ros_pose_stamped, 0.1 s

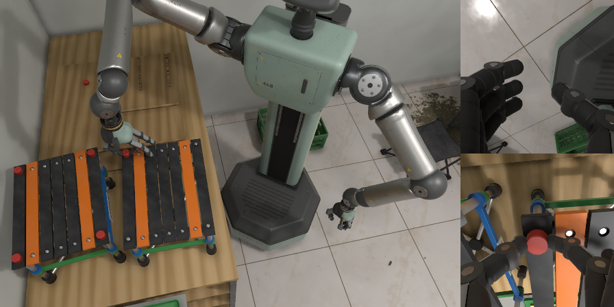R 504 -387 1078, 0 -1 -100, -59 81 -1, 16, tips 0 -18 144, 23 89 140, 0 16 146, -23 79 144. L 154 355 534, 0 0 -100, 0 -100 0, 30, tips 0 25 145, 23 -23 146, 0 -23 146, -23 -23 146. Base. Camera 919 194 2050, -48 -24 -84, -44 90 0
right_pose: {position: {x: 0.5043, y: -0.3867, z: 1.0781}, orientation: {x: -0.311, y: 0.950, z: -0.004, w: 0.000}}
right_gripper: {position: 0.0162}
right_thumb: {thumb_x: 0.0000, thumb_y: -0.0181, thumb_z: 0.1437}
right_index: {index_x: 0.0230, index_y: 0.0891, index_z: 0.1400}
right_middle: {middle_x: 0.0000, middle_y: 0.0158, middle_z: 0.1457}
right_ring: {ring_x: -0.0230, ring_y: 0.0789, ring_z: 0.1444}
left_pose: {position: {x: 0.1540, y: 0.3546, z: 0.5340}, orientation: {x: 1.000, y: 0.000, z: 0.002, w: 0.001}}
left_gripper: {position: 0.0301}
left_thumb: {thumb_x: 0.0000, thumb_y: 0.0247, thumb_z: 0.1448}
left_index: {index_x: 0.0230, index_y: -0.0231, index_z: 0.1463}
left_middle: {middle_x: 0.0000, middle_y: -0.0231, middle_z: 0.1463}
left_ring: {ring_x: -0.0230, ring_y: -0.0231, ring_z: 0.1463}
base: {forward: 0.0000, left: 0.0000, turn_left: 0.000}

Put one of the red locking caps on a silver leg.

right_pose: {position: {x: 0.5045, y: -0.3871, z: 1.0724}, orientation: {x: -0.312, y: 0.950, z: -0.004, w: 0.001}}
right_gripper: {position: 0.0015}
right_thumb: {thumb_x: 0.0000, thumb_y: 0.0085, thumb_z: 0.1303}
right_index: {index_x: 0.0230, index_y: 0.0901, index_z: 0.1393}
right_middle: {middle_x: 0.0000, middle_y: -0.0252, middle_z: 0.1197}
right_ring: {ring_x: -0.0230, ring_y: 0.0785, ring_z: 0.1446}
left_pose: {position: {x: 0.1541, y: 0.3548, z: 0.5339}, orientation: {x: 1.000, y: 0.000, z: 0.002, w: 0.001}}
left_gripper: {position: 0.0300}
left_thumb: {thumb_x: 0.0000, thumb_y: 0.0244, thumb_z: 0.1442}
left_index: {index_x: 0.0230, index_y: -0.0232, index_z: 0.1462}
left_middle: {middle_x: 0.0000, middle_y: -0.0232, middle_z: 0.1462}
left_ring: {ring_x: -0.0230, ring_y: -0.0232, ring_z: 0.1462}
base: {forward: 0.0000, left: 0.0001, turn_left: 0.000}
